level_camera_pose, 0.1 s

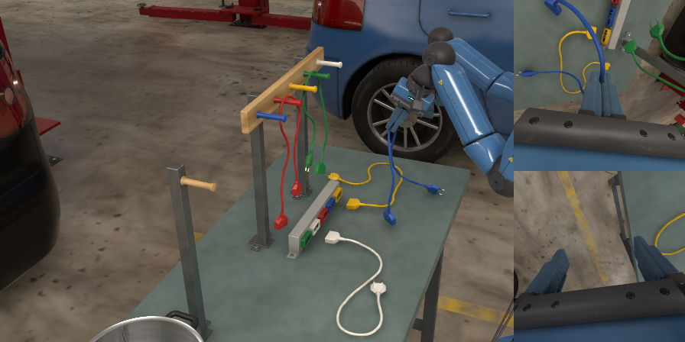R 514 821 1787, 0 100 0, -55 0 -83, 94. L 311 704 1442, -39 88 26, -82 -46 34, 5. Base. Camera 980, -3 49 87, 100 6 0
R629705697500600500445500417094 L578676610461588526418454534005 B500500500

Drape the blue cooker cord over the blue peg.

L571667603453583529423445533000
